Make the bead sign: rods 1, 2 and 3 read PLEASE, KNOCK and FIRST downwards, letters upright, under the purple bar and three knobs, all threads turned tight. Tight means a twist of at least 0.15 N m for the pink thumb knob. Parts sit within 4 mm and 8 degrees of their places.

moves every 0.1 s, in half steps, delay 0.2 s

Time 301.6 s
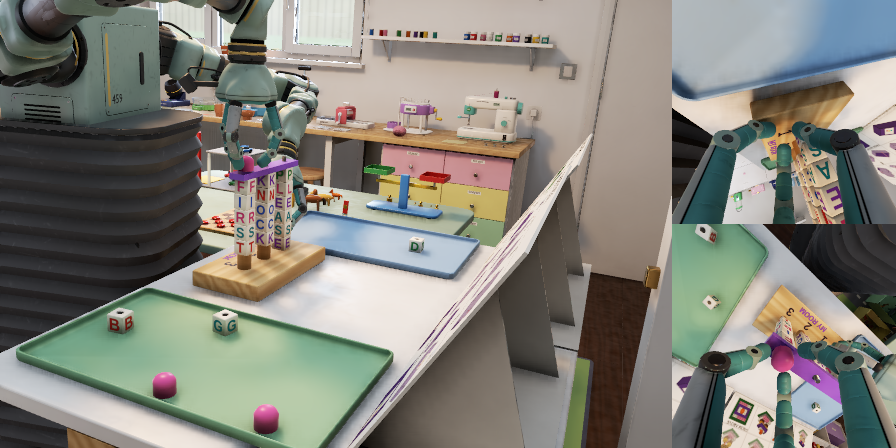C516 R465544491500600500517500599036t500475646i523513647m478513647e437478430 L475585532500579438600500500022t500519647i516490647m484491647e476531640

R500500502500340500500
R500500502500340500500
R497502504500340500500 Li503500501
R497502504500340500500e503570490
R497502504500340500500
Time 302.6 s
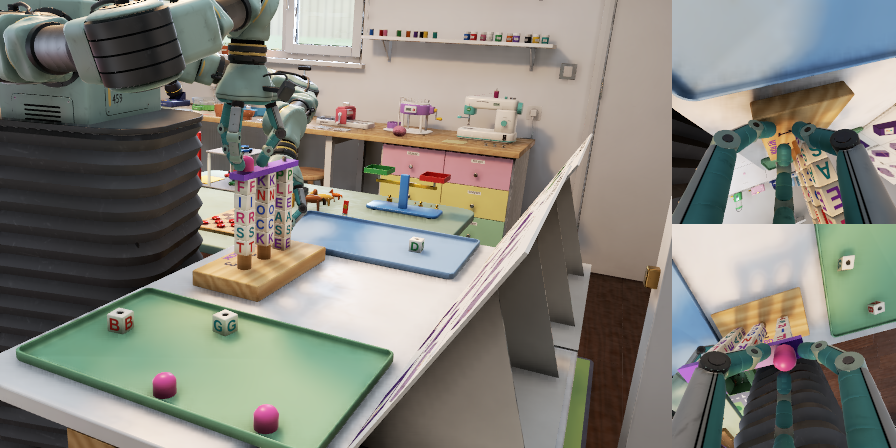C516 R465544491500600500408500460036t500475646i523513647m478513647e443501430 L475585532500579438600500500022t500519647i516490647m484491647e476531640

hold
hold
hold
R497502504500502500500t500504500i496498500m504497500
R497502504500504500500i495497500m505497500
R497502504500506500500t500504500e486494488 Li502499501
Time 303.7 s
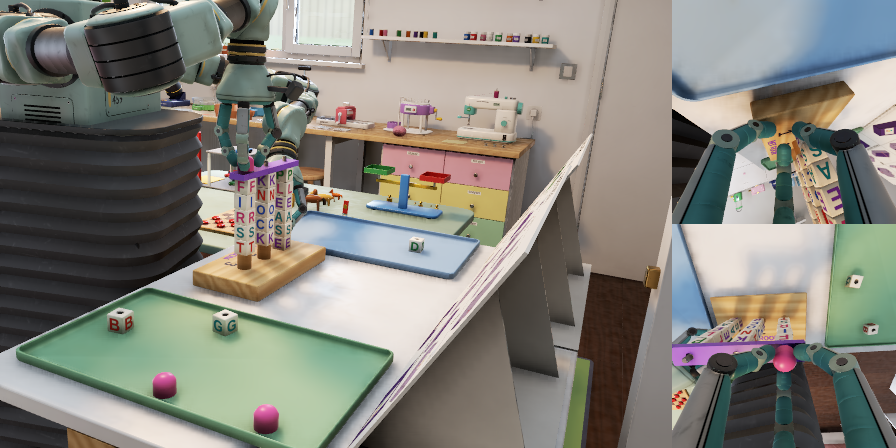C516 R465544491500600500413500451024t500480647i519510648m483510647e443502430 L475585532500579439600500500022t500519647i517491646m484491647e476531640

R498500502500650500500i484492491m514492492
R497498504500650500500t500512494i481491489m516490490e476454486
R499498504500650500500t500513494i480491489m518490490
R499498504500650500500t500515493i479490488m520489488
R499500504500652500500t500514493i480490489m518490489
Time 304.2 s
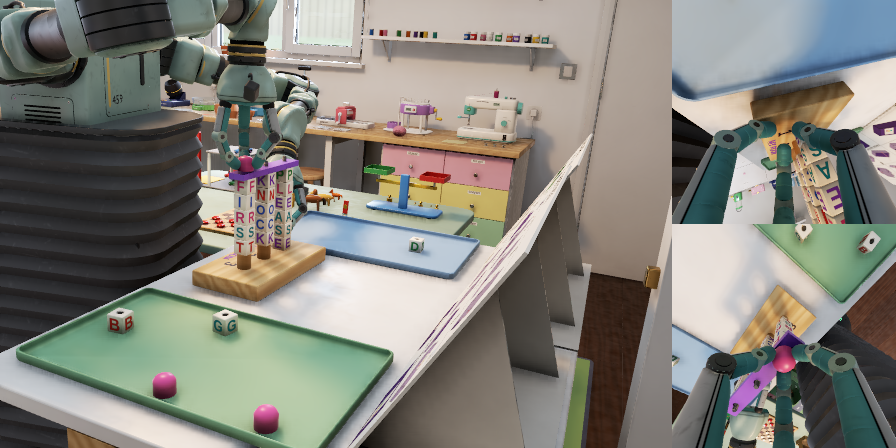C516 R465545491500600500408500540021t500481646i517509646m485508646e440491429 L475585532500579439600500500022t500519647i516491647m484491647e476531640

R499498504500652500500t500515492i479490487m520489488 Li503499500
R497498504500652500500t500517491i476488485m522488486
R497498504500652500500t500520490i473487483m525486484
R497498504500650500500t500520489i472486482m526486482 Li502498501
R497498504500650500500
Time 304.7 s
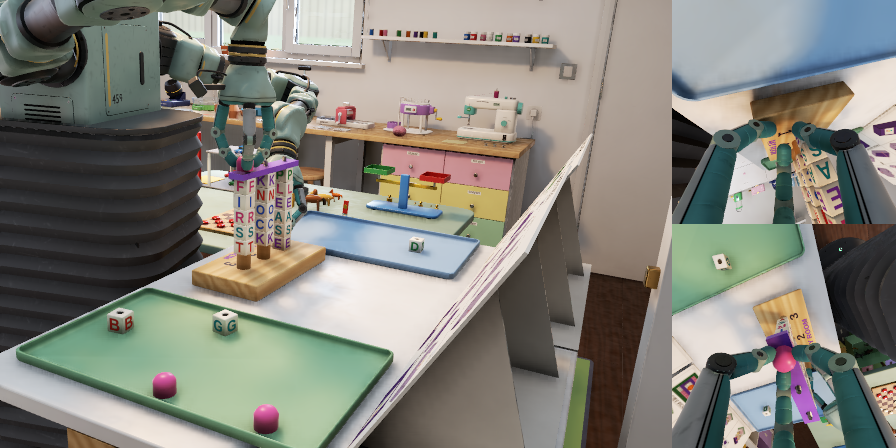C516 R465545491500600500476500597021t500481645i517509646m485508646e438481430 L475585532500579439600500500022t500519647i517491647m484491647e476531640

R499498504500650500500e478466497
R499498504498652500500t500518491i476488485m523487485
R499500504498652500500t500519490i474487483m525486483
R499500504498652500500t500520489i473486482m526486482
R500498502500652500500
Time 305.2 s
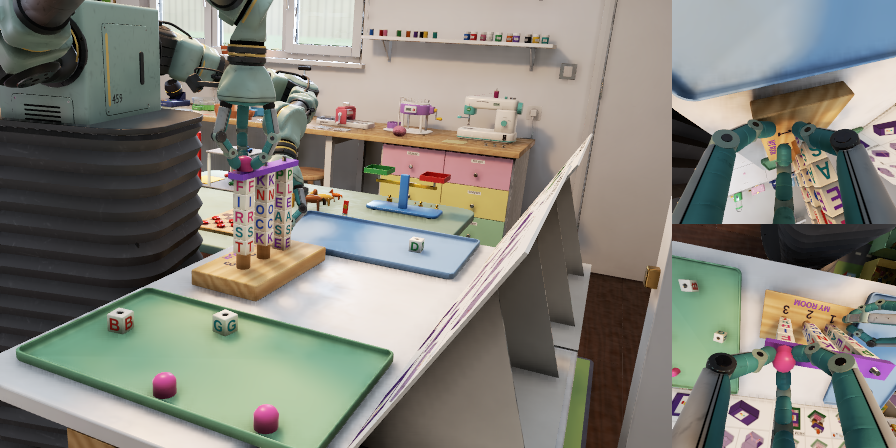C516 R465545491500600500570500571020t500481645i516509646m485508646e435471432 L475585532500579439600500500022t500519647i517491646m484491647e476531640

R499498504500652498500e475456508
R500498502500652498500
R499500504500650500500
R499498504500650500500
R499498504500650500500
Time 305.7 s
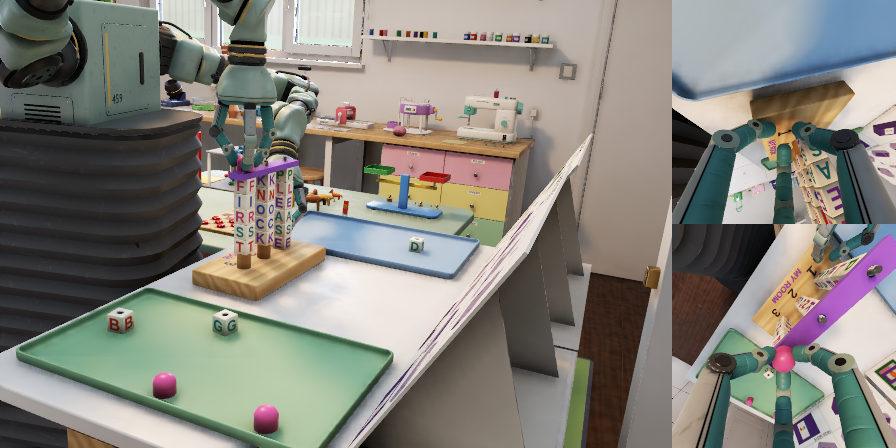C516 R465545491500600500597500476020t500481645i516509646m485508646e433461437 L475585532500579439600500500022t500519647i517490646m484491647e476531640

R498498502498652500500
R498498502498644500500
R500498502498606500500 Li501499501
R500498502500562500500
Rt500515493i479490488m520489488
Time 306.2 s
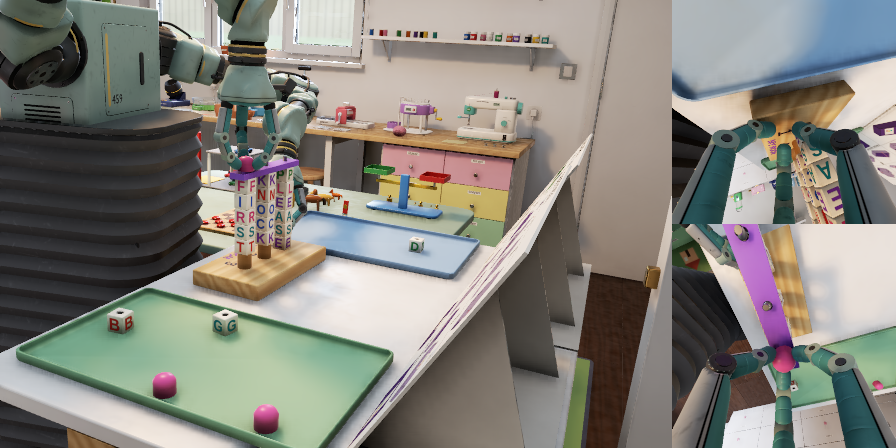C516 R465545491500600500530500405020t500482645i516509646m485508646e430449446 L475585532500579439600500500022t500519647i517490646m484491647e476531640

Rt500513494i480491489m519490489 Li502499501
hold
Rt500514493
Rt500511495i485493492m515493492
R497500504498498500500t500504499i495497498m505497498
R497500504498496500500t500499500i501500500m499500500
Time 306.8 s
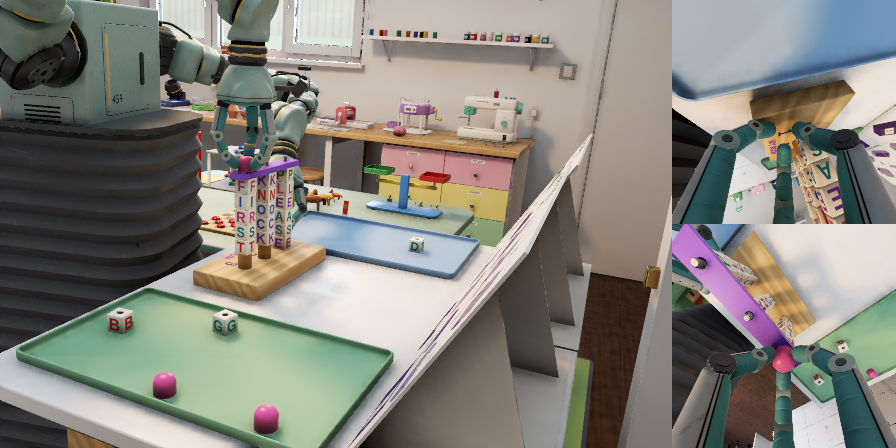C516 R465545491499600500493500400021t500481646i516509646m484508646e429446449 L475585532500579439600500500022t500519647i516490647m484491647e476531640

R497500504500494500500t500498500i502501500m498501500 Li502500501
R499500504500486500500t500497500i502501500m498501500
R499500504500450500500t500496500i503501500m497502500
R499500506500406500500t500498500
R499502504500372500500t500499500i502502500m497502500
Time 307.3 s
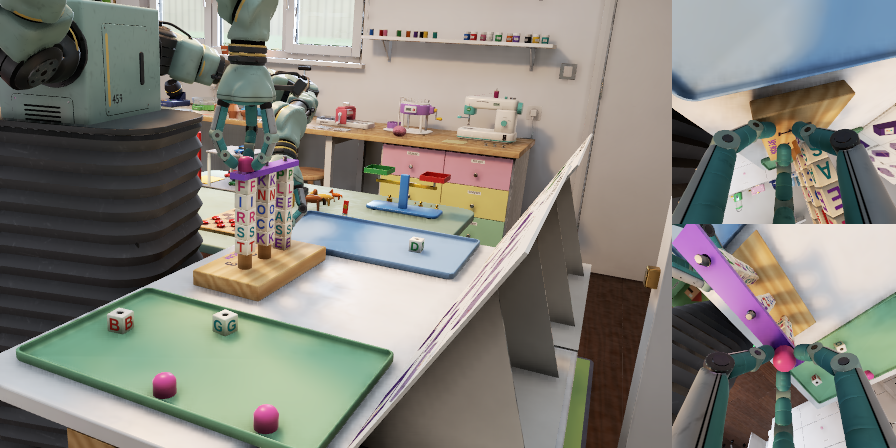C516 R465544491500600500498500400027t500478646i519511647m482510646e430446449 L475585532500579438600500500022t500519647i516490647m484491647e476531640

R500502502500356500500t500499500m498502500
R498502502500350500500t500498500i501501500m498502500
R498502502500348500500i501501500
R497502504500348500500
R500500502500348500500 Li503500501
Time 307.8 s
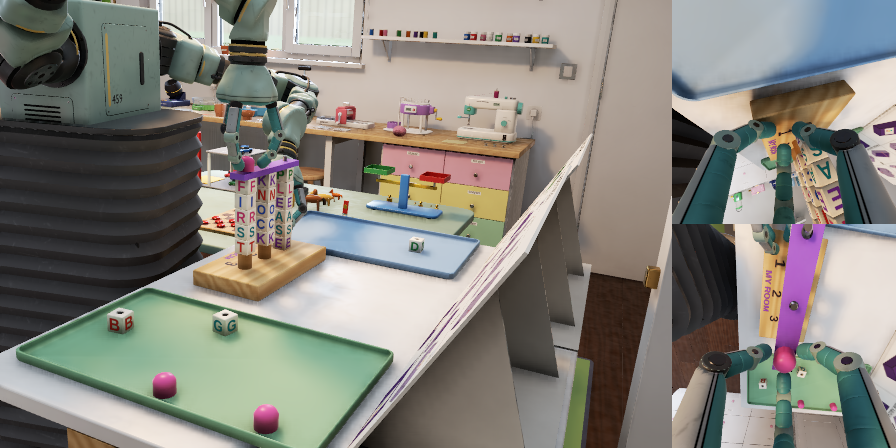C516 R465544491500600500575500434034t500475646i522512647m478512646e432455441 L475585532500579439600500500022t500519647i516490647m484491647e476531640

R499500504500348500500e505572452
R500500502500348500500
R498502502500348500500
R498502502500348500500
R497502504500348500500 Li503499500
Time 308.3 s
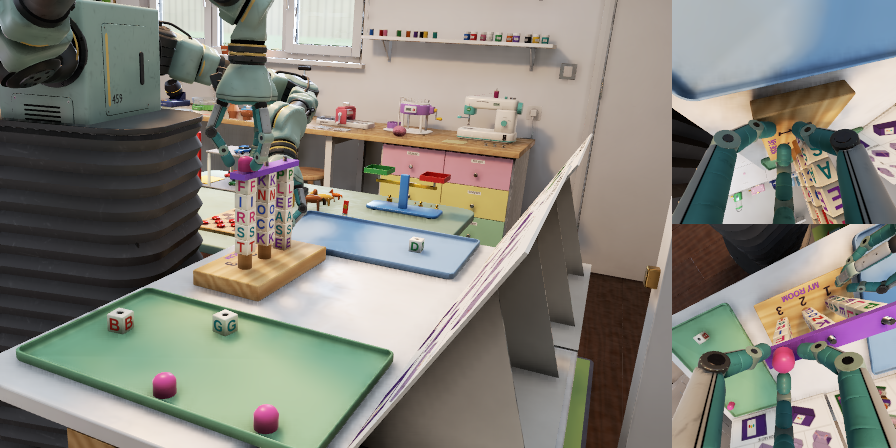C516 R466544492500600500595500531035t500474646i522513647m478513646e435467434 L475585532500579438600500500022t500519647i516491647m484491647e476531640

R499502504500348500500
R499502504500348500500
R500500502500348500500
R500500502500348500500
R497500504500348500500e503568480
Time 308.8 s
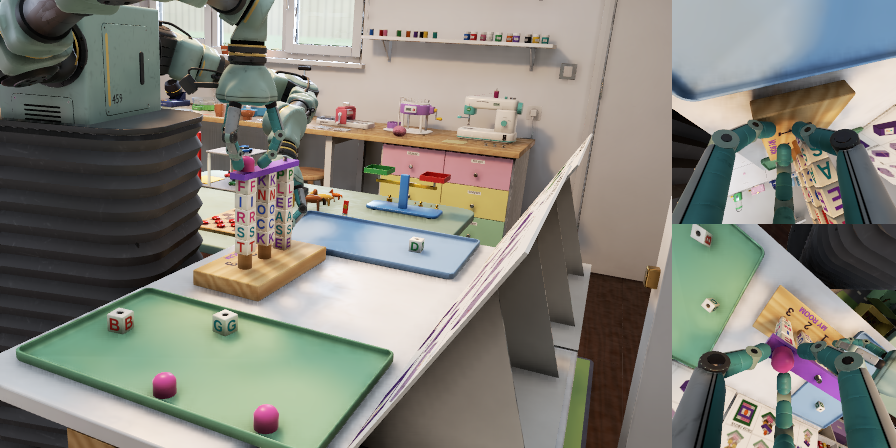C516 R465545492500600500522500598035t500474646i522513647m478513646e437478431 L475585532500579438600500500022t500519647i517490646m484491647e476531640

R497502504500348500500 Li502500501
R497502504500346500500
R500502502500346500500
R500502502500348500500 Li502500502
R499502504500348498500
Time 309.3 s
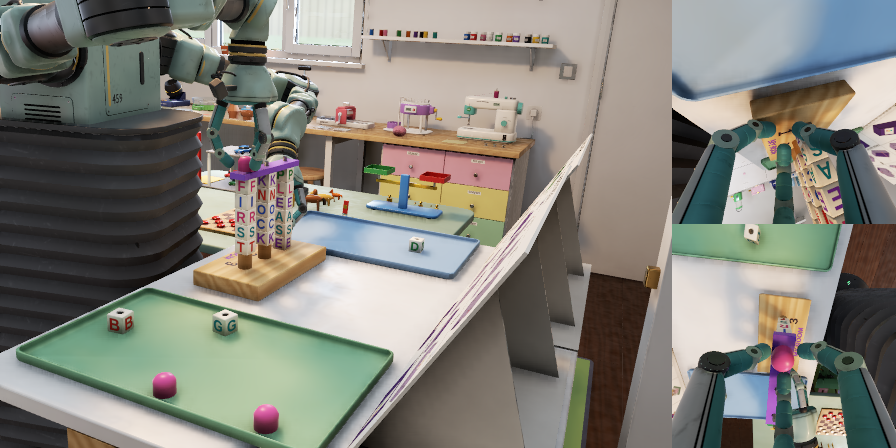C516 R465544492500600500427499568035t500474646i522513647m478513646e440489429 L475585532500579438600500500022t500519647i517491646m484491647e476531640

R499500504500348498500
R497500504500348500500e503564496
R498500502500354500500
R500502502500394500500e497540495
R500502502500438500500 Li503499501
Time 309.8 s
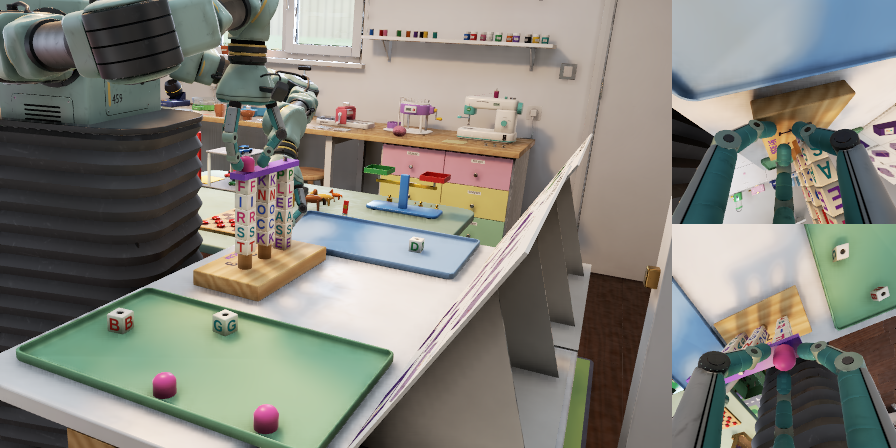C516 R465544492500600500404500472035t500474646i522513647m478513646e442499430 L475585532500579439600500500022t500519647i516491647m484491647e476531640

Li503499500
hold
Li503499500
hold
Rt500503500i496498500m503498500
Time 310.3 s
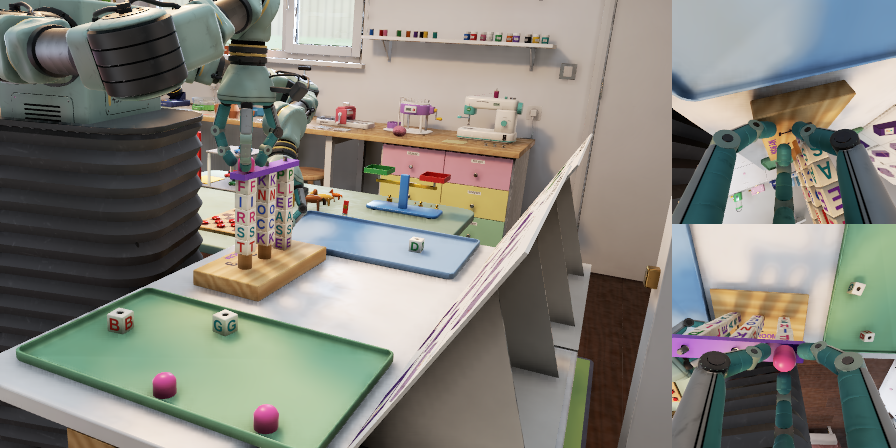C516 R465545491499600500421500439035t500474646i522513647m478513646e443504430 L475585532500579438600500500022t500519647i516491646m484491647e476531640

R499500504500502498500t500504500i496497500m504498500
R499500504500504498500i496497500m504498500
R497500504500506500500t500504501i495497500m504498500
R497500504500514500500t500504501i498499500m504498500 Li502499501
R497500504500550500500t500504500i500500499
R499502504500592500500t500504497i492496496m506497497
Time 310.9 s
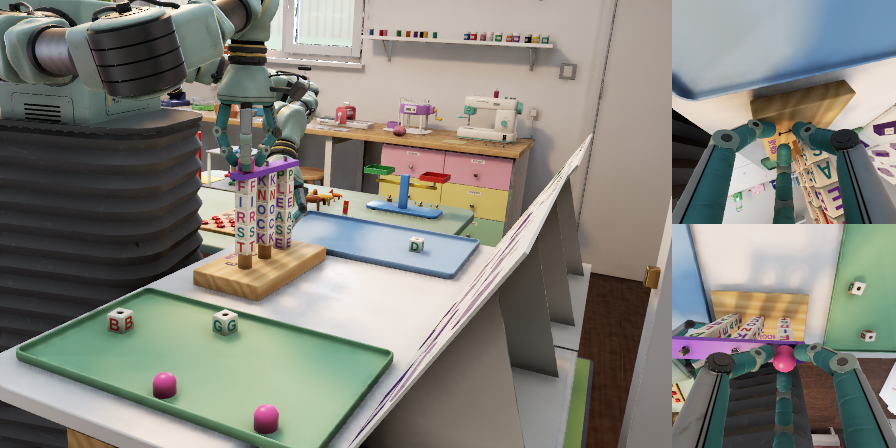C516 R466544491500600500419500441025t500479647i518510647m482510647e443504430 L475585532500579438600500500022t500519647i517491646m484491647e476531640

R498502502498626500500t500508495i485492492m511493493 Li502499502
R498502502498644500500t500510494i482491491m513491492e476456482
R500500502500650500500t500513494i480490490m515490491
R499500504500650500500t500514493i480489489m517490490
R499500504500650500500t500517492i477487487m520489488
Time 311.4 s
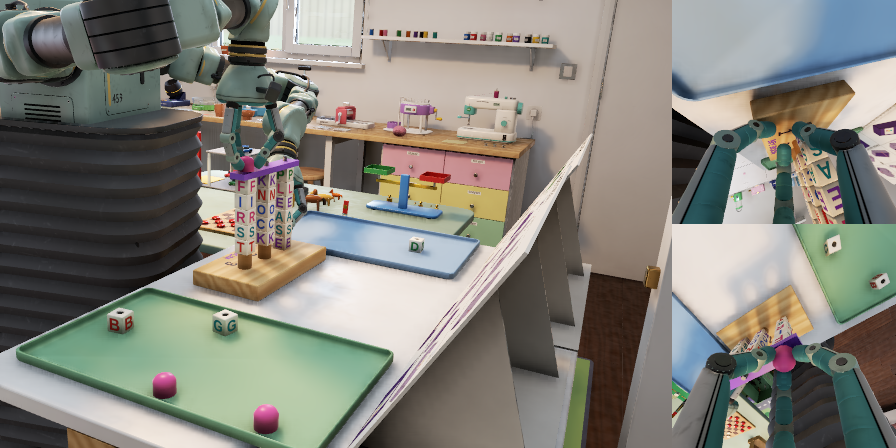C516 R465545491500600500400500494021t500481646i517509646m485509645e442497430 L475585532500579438600500500022t500519647i516491647m484491647e476531640

R499500504500650500500t500516492i479488487m519490488
R497500504500652500500t500515493i480489489m517491490
R497500504500652500500t500517492i477487486m520489488
R498500502500652500500t500515493i480489488m517491490e475456492 Li503498500
R497500504500652500500t500517492i477487486m520489488
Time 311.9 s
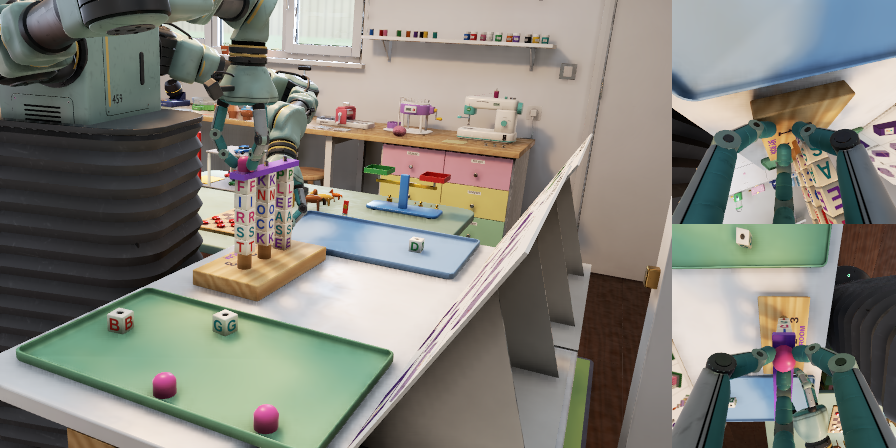C516 R466545492500600500452500588020t500481646i516509646m485508645e439486430 L475585532500579439600500500022t500519647i516491647m484491647e476531640

R497500504500650500500t500516492i479488487m518490489
R497500504498650500500t500517492i478487487m520489488
R499500504498650500500t500519490i475485484m523488485
R499500504498652500500t500521488i473484481m525487483 Li502499501
R499500504500652498500
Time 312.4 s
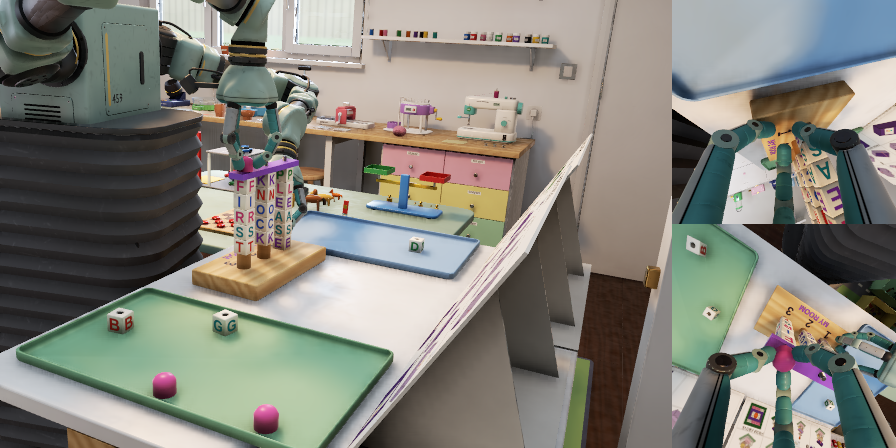C516 R465545491499600500550500587020t500481646i516509646m485508645e437475431 L475585532500579439600500500022t500519647i517490646m484491647e476531640

R500500502500652498500e475458505
R499500504500652498500t500521489
R499500504500652500500
R499500504500652500500 Li502499502
R499500504500650500500e478454515
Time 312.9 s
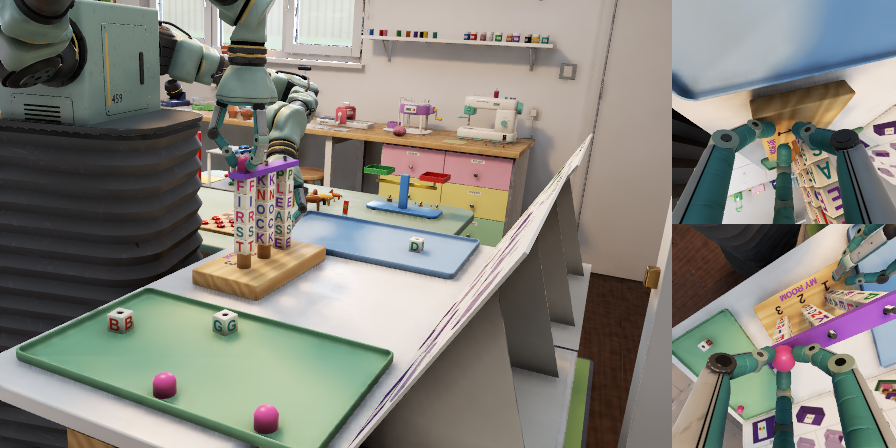C516 R465545491500600500600500502020t500482645i516509646m485508645e434465435 L475585532500579439600500500022t500519647i517490646m484491647e476531640

R500500502498650500500e480468509
R500500502498650500500 Li502499501
R500500502500652500500
R500500502500644500500 Li502499501
R500500502500606498500
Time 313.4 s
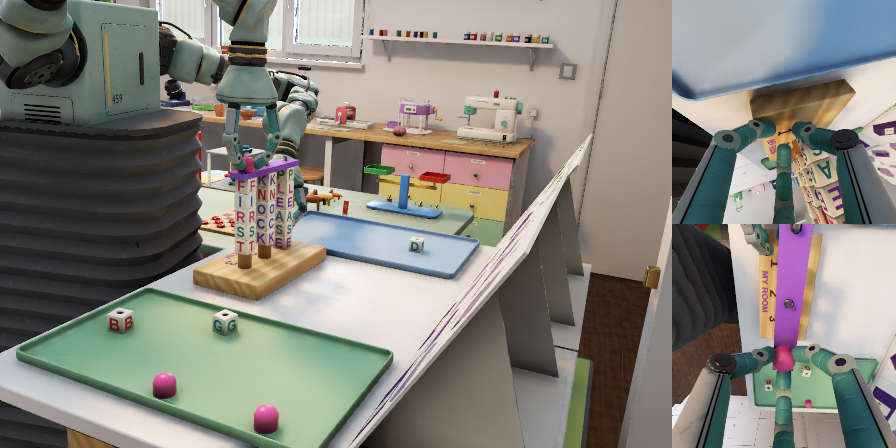C516 R465545492499600500553500415020t500482645i516509646m485508645e432455441 L475585532500579439600500500022t500519647i516490647m484491647e476531640

R500500502498562500500
Rt500515493i480486488m519490489
Rt500514493i481487488m517491490
hold
Li502499500
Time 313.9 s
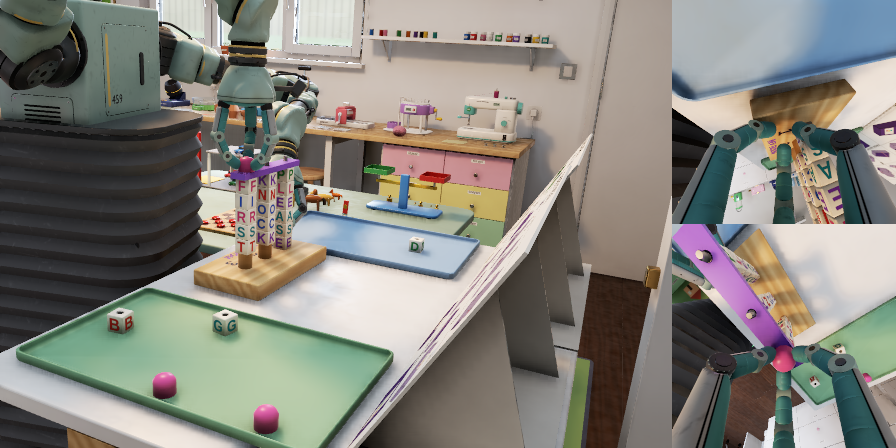C516 R466545491500600500499500400020t500481645i516509646m485508645e430448447 L475585532500579439600500500022t500519647i516490647m484491647e476531640

Rt500511495i485490492m513493493
R497500504500498500500t500504499i495497498m505498498
R499500504500496500500t500499500i501500500m499500500
R499500506500494500500t500498500i502501500m498501500
R499500506500486500500t500497500i502501500m497501500
R499500506500446500500t500497500i503501500m497502500e500534458
R499502504500398500500t500498500
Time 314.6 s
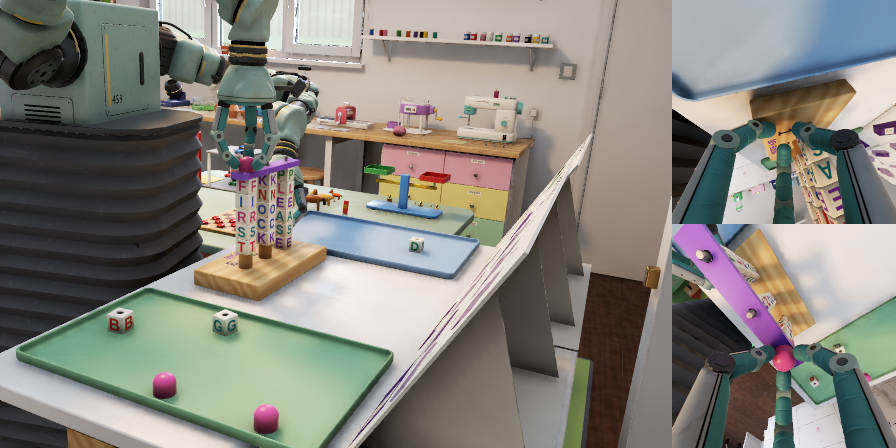C516 R466545491500600500500500400024t500479646i518510647m483509646e430448447 L475585532500579438600500500022t500519647i516490646m484491647e476531640

R500502502500362500500i502501500 Li502500501
R500502502500344500500t500499500m498502500
R500502502500338500500t500498500i501501500m498502500
R497502504500336500500i501501500m498501501
R498502502500336500500i501501500m498501501
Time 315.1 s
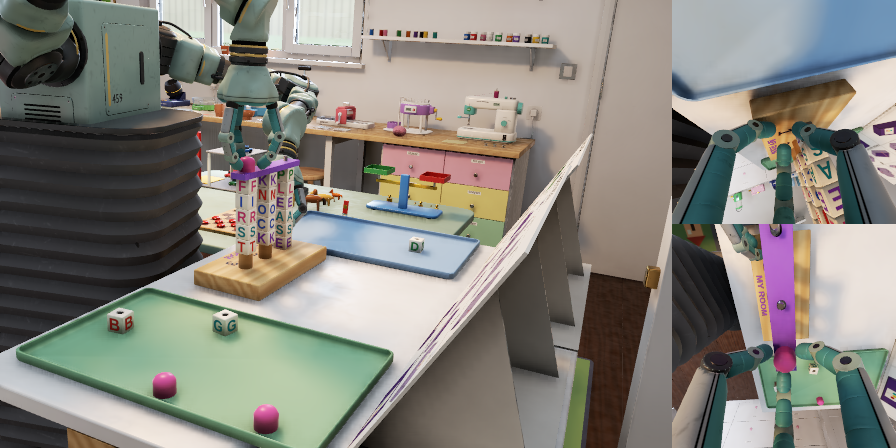C516 R466545492500600500560500420031t500476646i521511647m480511646e433456441 L475585532500579438600500500022t500519647i517490646m484491647e476531640

R498500502500336500500
R500500502500336500500t500499501
R500500502500336500500
R499502504500336500500
R499502504500336500500e503574466
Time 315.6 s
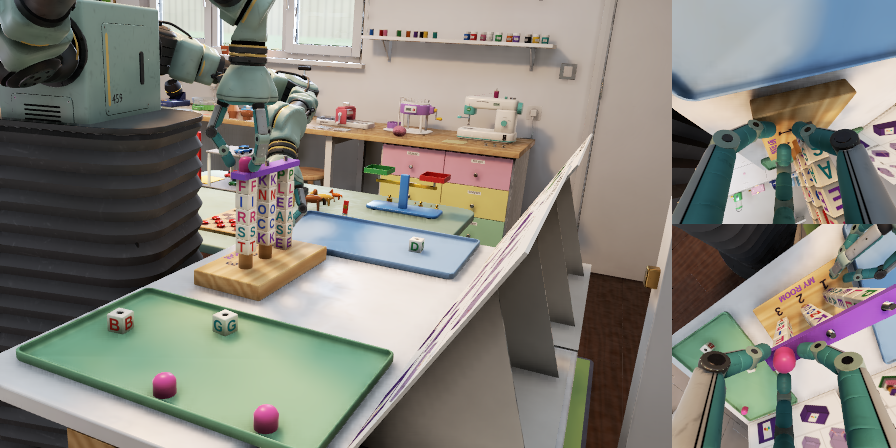C516 R466545492500600500598500518035t500474646i522512647m478513647e435468434 L475585532500579438600500500022t500519647i517491647m484491647e476531640

R497502504500334500500
R498502502500334500500
R498502502500334500500
R500500502500336500500
R500500502500336500500 L500504502i502499501
